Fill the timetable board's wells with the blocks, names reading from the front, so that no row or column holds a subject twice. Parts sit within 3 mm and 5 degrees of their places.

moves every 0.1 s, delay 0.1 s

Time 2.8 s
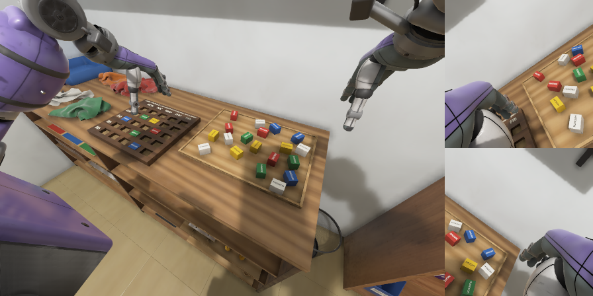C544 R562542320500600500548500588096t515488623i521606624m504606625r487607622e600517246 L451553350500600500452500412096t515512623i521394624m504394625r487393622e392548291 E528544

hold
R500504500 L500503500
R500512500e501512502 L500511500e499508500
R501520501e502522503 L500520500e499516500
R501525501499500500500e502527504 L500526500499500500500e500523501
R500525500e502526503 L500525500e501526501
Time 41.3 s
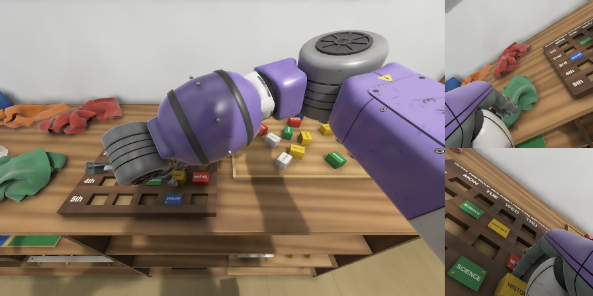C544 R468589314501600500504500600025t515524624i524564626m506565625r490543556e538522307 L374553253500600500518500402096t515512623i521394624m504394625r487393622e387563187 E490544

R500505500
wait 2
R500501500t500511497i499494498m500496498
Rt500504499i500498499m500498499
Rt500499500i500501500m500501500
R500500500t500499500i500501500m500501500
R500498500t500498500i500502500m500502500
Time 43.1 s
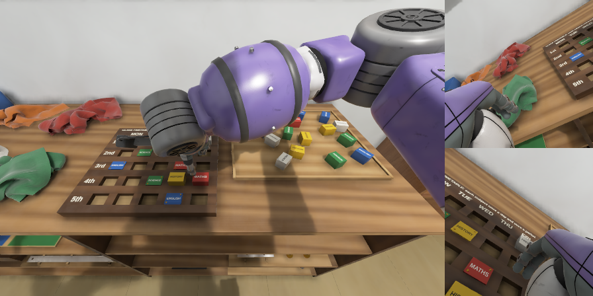C544 R484580321501600501506499600054t515512624i524581626m506581625r490540565e556517307 L374553254500600500518500402096t515512623i521394624m504394625r487393622e387563187 E490544

R564500527499502500500e564503480
R564499527e563502474
R564501527500502500500e556504471
R565499528
R563499527500502500500
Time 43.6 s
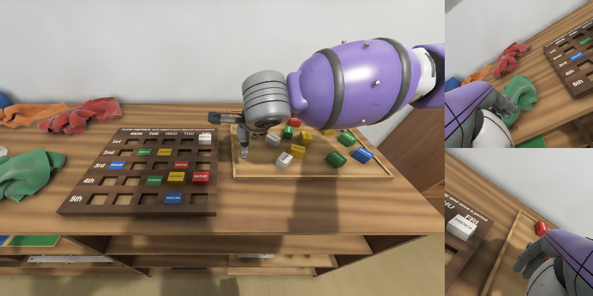C544 R518580334500600500509500600054t515512624i524582626m506581625r490540566e589518295 L374552253500600500518500402096t515512623i521394624m504394625r487393622e387563187 E490544

R566500528
R566500528500502500500e535507466
R565500527e527505470
R563500527500502500500e521506475
R556503523500502500500e515506480
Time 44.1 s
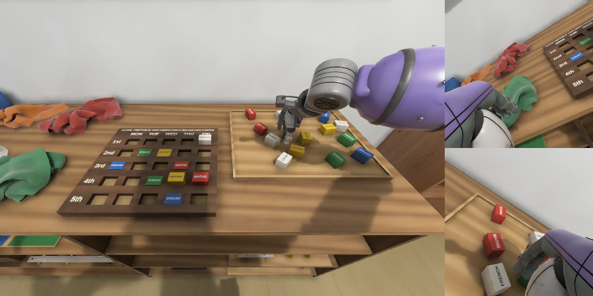C544 R551580349500600500511500599054t515512624i524582626m506581625r490540566e609522279 L374553253500600500518500402096t515512623i521394624m504394625r487393622e387563187 E490544

R547505520
R534508514
R521510509
R509508504
hold
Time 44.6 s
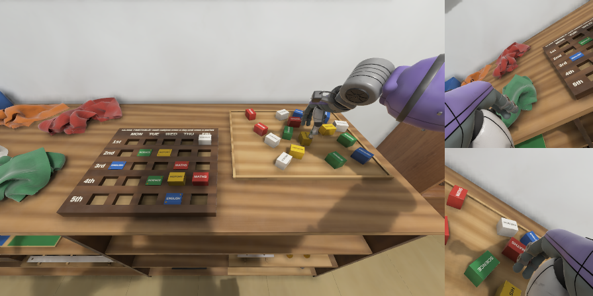C544 R572583357500600499513501599054t515512624i524582626m506581625r490540566e613525272 L374553253500600500518500402096t515512623i521394624m504394625r487393622e387563187 E490544

hold
R499500499500501500500
hold
hold
R499509500t500503500i500497500m500497500
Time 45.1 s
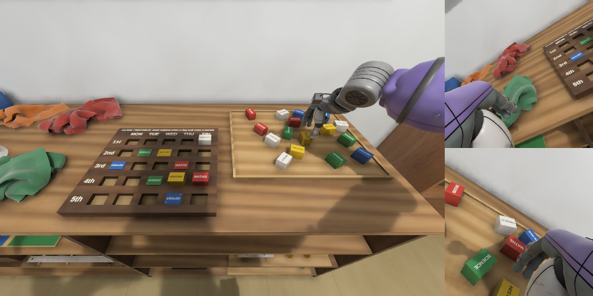C544 R573584358500600500514500599054t515512624i524582626m506581625r490540566e614525272 L374553253500600500518500402096t515512623i521394624m504394625r487393622e387563187 E490544

R499518500t500505500i500495500m500495500
R500520500t500505500
R500515500t500504500i500495500m500495500
R500508500t500504500i500494500m500495500
R500503500t500504500i500494500m500495500
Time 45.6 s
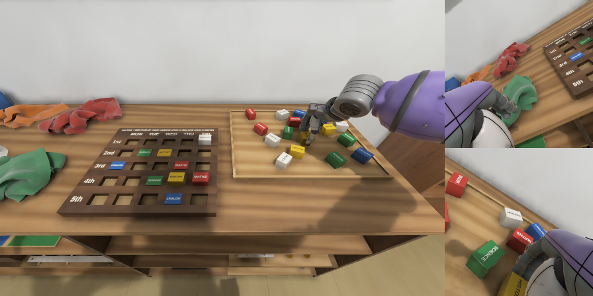C544 R573591358500600499514501599044t515517624i524576626m506576625r490540566e613527273 L374553253500600500518500402096t515512623i521394624m504394625r487393622e387563187 E490544

Rt500504500i500494500m500495500
Rt500502500i500498500m500499500
Rt501508499i499496499m500498499r500500498
Rt501514497i499494498m500496498r500500497
R500498500t501515497i499493498m500494498
R500489500t501515497i499491498m500493498r500500497
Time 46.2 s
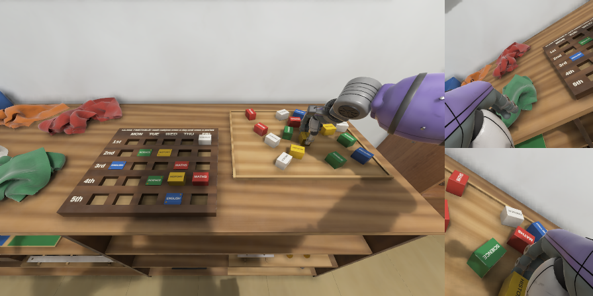C544 R573592358500600500514500599038t515519624i524572626m506572625r490541564e613528273 L374553253500600500518500402096t515512623i521394624m504394625r487393622e387563187 E490544

R499478500r500500497
R495472497500498500500
R489470493500494500500r500500497
R478478486500488500500e502493494
R467486478500481500500e503494494
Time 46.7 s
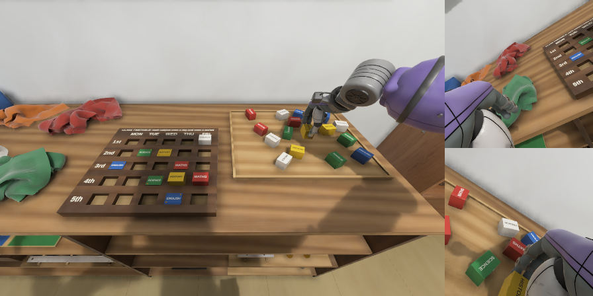C544 R571581356500600500510500599037t515520624i524572625m506572625r490541560e614525272 L374553253500600500518500402096t515512623i521394624m504394625r487393622e387563187 E490544

R455494470500475500500r500501497e502497495
R449499466500472500500e500500499
R446500465500471500500e498499503
R445500464500469501500r500501499e495498507
R444500464500469501500e491496512
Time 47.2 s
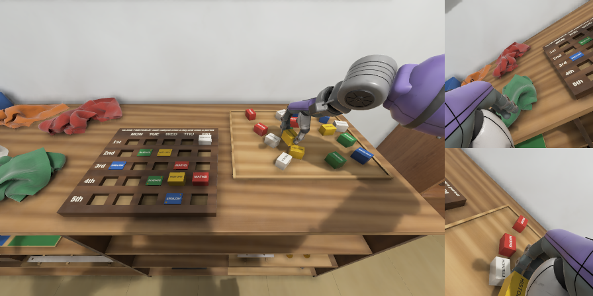C544 R548578342500600501468499595037t515520624i524572625m506572625r490542556e615524270 L374553253500600500518500402096t515512623i521394624m504394625r487393622e387563187 E490544

R445501464500469501500e489494515
R445500464499470500500
R445500464499470501500
R445500464499470501500
R445501464500469501500
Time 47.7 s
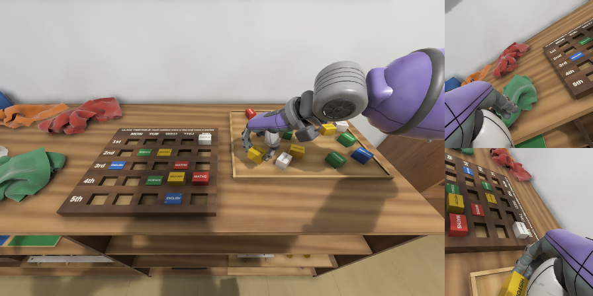C544 R520577323500600501423499564037t515520624i524572625m506572625r490542556e608521279 L374553253500600500518500402096t515512623i521394624m504394625r487393622e387563187 E490544

R445500464500470501500e465491531
R446501465499470501500
R452505469500473501500
R460512474500478501500
R472518482500485501500
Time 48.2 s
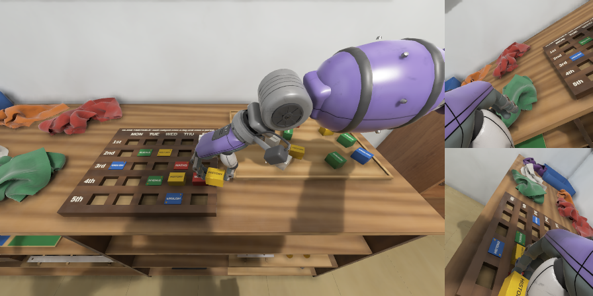C544 R493579305499600500401499516037t515520624i524572625m506572625r490542556e590519295 L374553253500600500518500402096t515512623i521394624m504394625r487393622e387563187 E490544

R483520490499491500500
R493514495
Re498499501
Le500501500
R500500500
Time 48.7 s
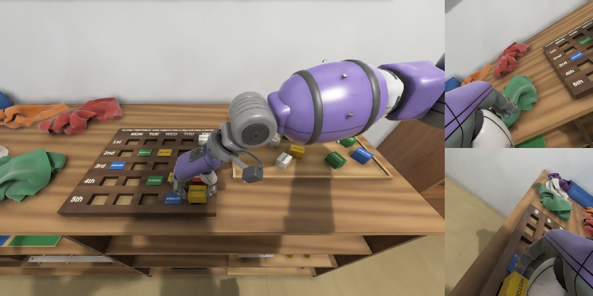C544 R484586299499600499400499501037t515520624i524572625m506572625r490542556e581523300 L374553254500600500518500402096t515512623i521394624m504394625r487393622e387563186 E490544

R500501500500500500500
hold
hold
R500501500
R500503500501500499500
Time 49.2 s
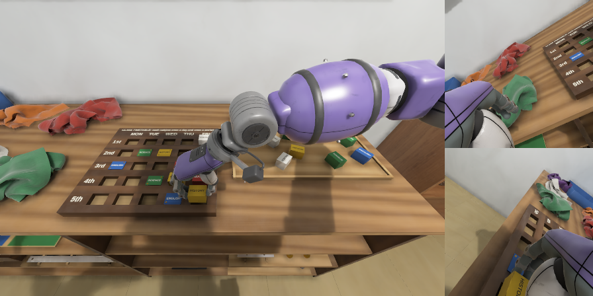C544 R484585299499600500400499501037t515520624i524572625m506572625r490542556e581522300 L374553253500600500518500402096t515512623i521394624m504394625r487393622e387563187 E490544

R500505500501500498500
R500506500
R500506500
R500506500e497501501
R500506500e497501501
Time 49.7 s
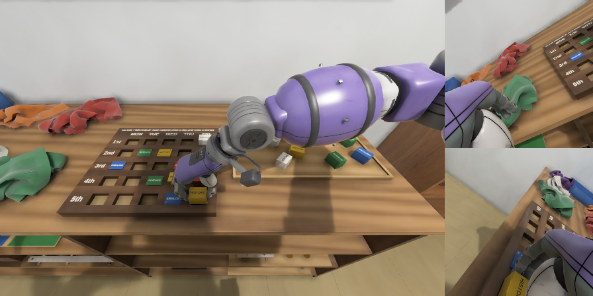C544 R484588299500600500400500501037t515520624i524572625m506572625r490542556e581523301 L374553253500600500518500402096t515512623i521394624m504394625r487393622e387563187 E490544

R500506500e499501500
R500504500
hold
hold
hold
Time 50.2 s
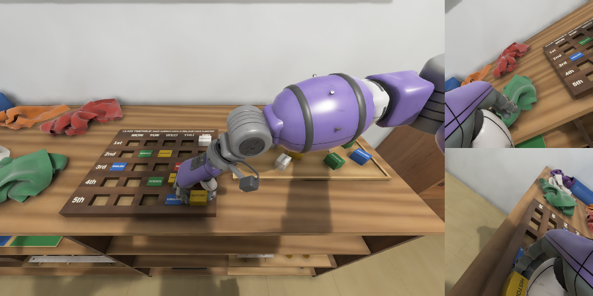C544 R484592300500600500400500501037t515520624i524572625m506572625r490542556e580525301 L374554254500600500518500402096t515512623i521394624m504394625r487393622e387564186 E490544

Ri500492499r500501500
R500500500t500507499i500496499m500497499
R500501500t500499500i499500500m500501500r500499500
Ri499501500r500499500
R500499500t500499500i500502500m500502500
R500497500t500498500i500502500m500502500
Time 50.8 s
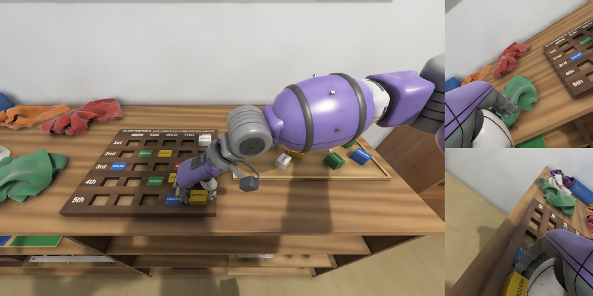C544 R484592300500600501400500501040t515518624i523573626m506573625r490542556e580525301 L374554254500600500518500402096t515512623i521394624m504394625r487393622e387564186 E490544

R500495500t500497500i500503500m500503500
R500490500t500496500i500505500m500504500r500499504
R501484500t500498500m500504500r500499505
R505480502500499500500r500499505
R513481504r500499506
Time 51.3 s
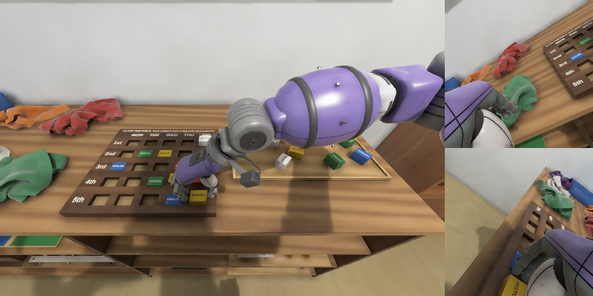C544 R484588300500600501400500501049t515514624i524578626m506578625r490541559e581523301 L374554254500600500518500402096t515512623i521394624m504394625r487393622e387564186 E490544

R526486509500497500500r500499505
R539491513500496500500
R552497517499495500500e541505473
R559499518499494500500r500500501
R564500520500493500500
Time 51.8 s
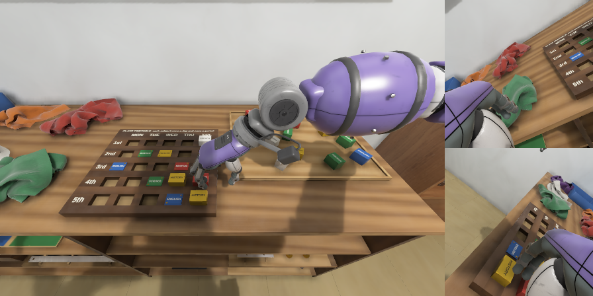C544 R499581305500600501400500495050t515514624i524579626m506579625r490540565e595522292 L374554254500600500518500402096t515512623i521394624m504394625r487393622e387564186 E490544

R564500520500493499500
R563501520500493499500e525506471
R564501521499493499500e521505473
R564500521499494499500e516503478
R564501521500494499500e512503482
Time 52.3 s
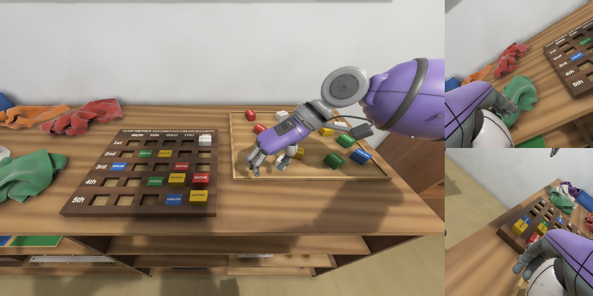C544 R532582315499600501401500483050t515514624i524579626m506579625r490540566e612528275 L374554254500600500518500402096t515512623i521394624m504394625r487393622e388564186 E490544

R564501521500494499500e508502487
R564500521500493499500e504500494
R565501521499493499500
R563501521499493499500
R556503519500494498500
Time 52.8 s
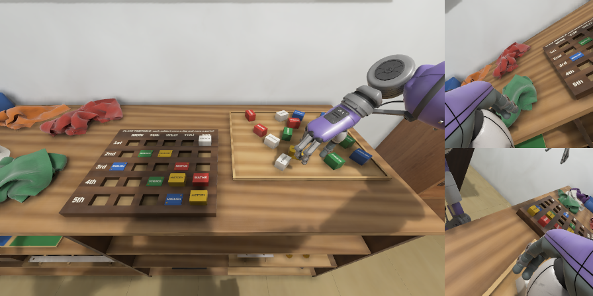C544 R565581326499600500404499472050t515514624i524579626m506579625r490540566e616528269 L374554254500600500518500402096t515512623i521394624m504394625r487393622e387564186 E490544

R547505516500495498500
R534509511
R521511507500498499500
R510508503
hold
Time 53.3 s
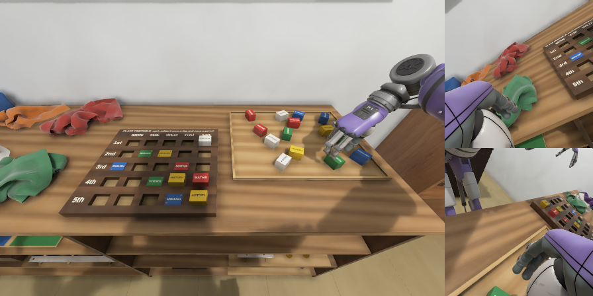C544 R586584332499600500406499465050t515514624i524579626m506579625r490540566e613530273 L374554254500600500518500402096t515512623i521394624m504394625r487393622e387564186 E490544

hold
R500510501t500503500i500497500m500498500
R500519501t500505500i500495500m500495500
R500521500i500495500
R500515500t500504500i500494500m500495500
